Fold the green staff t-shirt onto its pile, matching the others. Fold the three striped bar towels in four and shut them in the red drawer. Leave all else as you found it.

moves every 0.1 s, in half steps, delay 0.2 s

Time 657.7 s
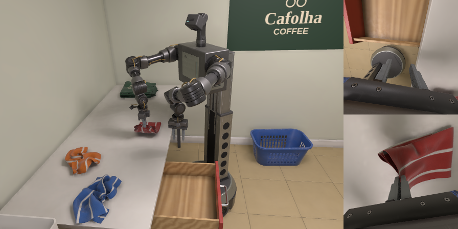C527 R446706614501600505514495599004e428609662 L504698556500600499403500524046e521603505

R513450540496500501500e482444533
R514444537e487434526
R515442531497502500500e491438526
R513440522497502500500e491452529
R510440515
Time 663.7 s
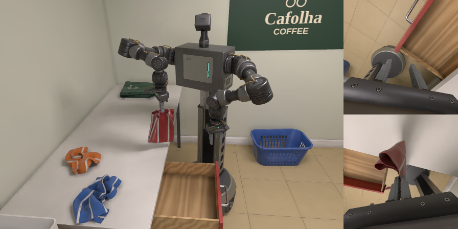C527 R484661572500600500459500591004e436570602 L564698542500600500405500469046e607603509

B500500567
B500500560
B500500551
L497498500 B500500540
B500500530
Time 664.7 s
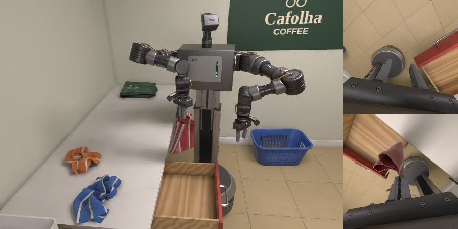C527 R511661554500600499434500575004e455570568 L596698548500600499418500442046e646603528

B548500501
B557500501
B561500501
B562500501
B558500502
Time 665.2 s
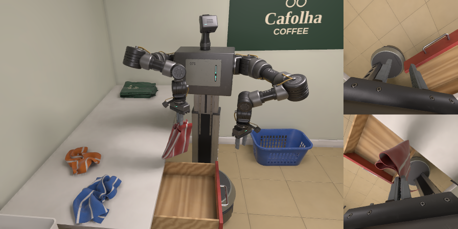C527 R505661529500600500434500575004e449570544 L590699524501600500419500442046e640603505

B549500502
B538500501
B524500500
hold
hold
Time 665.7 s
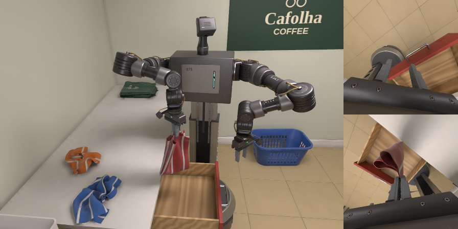C527 R499662506500600500433500575004e444570521 L584699501501600500419501442046e635603483

hold
hold
hold
hold
hold
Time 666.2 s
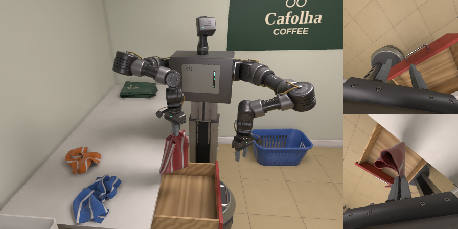C527 R499661507500600499433501575004e444570521 L584698502501600500419500442046e635603483

hold
hold
hold
hold
hold
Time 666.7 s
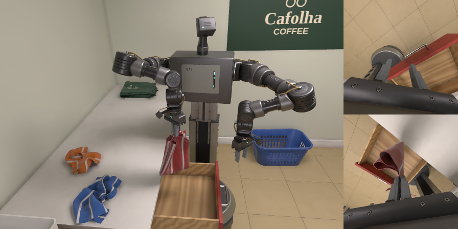C527 R499661507500600499433501575004e444570521 L584698502501600500419500442046e635603482

hold
hold
hold
hold
hold
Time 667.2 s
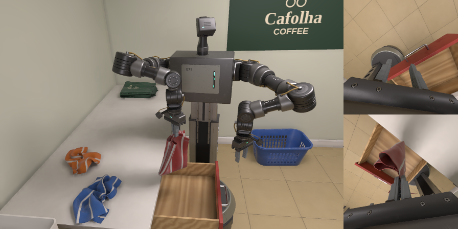C527 R499661507500600499433500575004e444570521 L584698502501600500419500442046e635603482

hold
hold
hold
hold
hold
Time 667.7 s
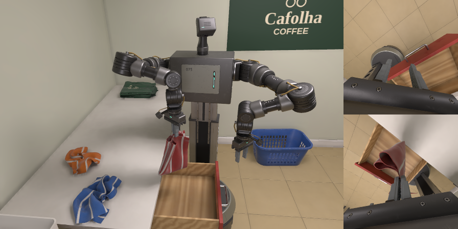C527 R499661507500600500433500575004e444570521 L584698502501600500419500442046e635603482

hold
hold
hold
hold
hold
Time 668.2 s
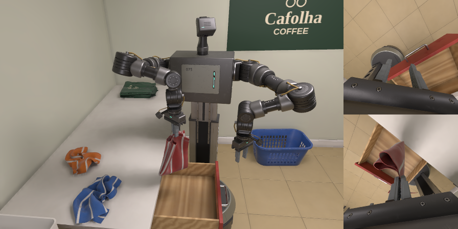C527 R499661507500600500433500575004e444570521 L584698502501600500419500442046e635603482

hold
hold
hold
hold
hold
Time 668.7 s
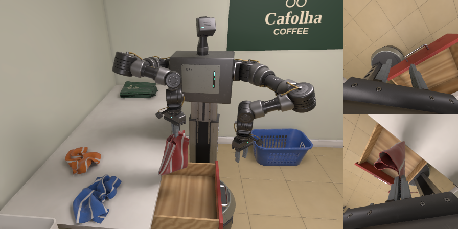C527 R499661507500600500433500575004e444570521 L584698502501600500419500442046e635603482

hold
hold
hold
hold
hold
hold
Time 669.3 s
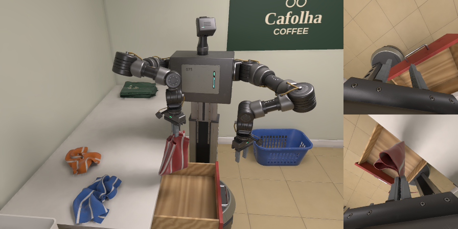C527 R499661507500600500433500575004e444570521 L584698502501600500419500442046e635603482

R503500505500504500500
R508498511500508500500
R513498518500514500500
R516496523500518500500
R519496526500522500500
R520496528500522500500
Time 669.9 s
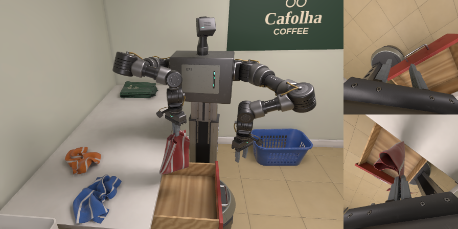C527 R501661509500600499439500579004e446569520 L584698502501600500419500442046e635603482

R521498529500524500500
R521498529502524499500
R521498529502524499500
R521496529500524500500
R521496529500524500500
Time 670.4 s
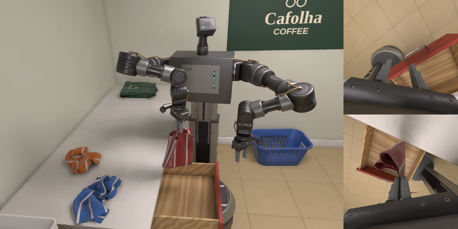C527 R507660517500600500458500591004e450569519 L584698502501600500419500442046e635603482

R521496529500524500500
R521496529502524499500
R521496529500524500500
R521496529500524500500
R521498529500524500500
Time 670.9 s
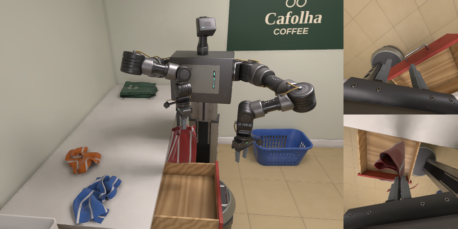C527 R511659523500600500476500597004e455568518 L584698502501600500419500442046e635603482

R521498529502524499500
R521496529502524499500
R521496529500524500500e534486500
R520496528500524500500
R519498526501522502500
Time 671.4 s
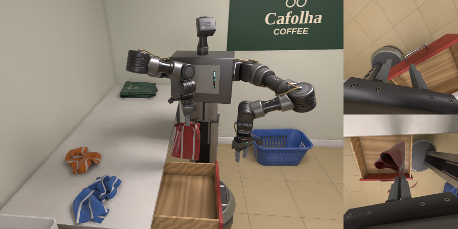C527 R517659531501600500496500600004e463566517 L584698502501600500419500442046e635603482

R517498524500520500500
R513498518500514500500
R508498511500510500500
R505498507
hold
